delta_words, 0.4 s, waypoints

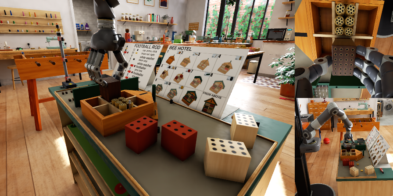R -148 151 593, -3 100 -1, -77 -3 -64, 48, tips 0 -37 176, 30 34 178, 0 34 178, -30 34 178. Camera 309, 0 36 93, 100 0 0

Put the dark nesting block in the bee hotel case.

R down 8 near 1 tipaway 0 close 15t500508498i500496499m500495499r500495499
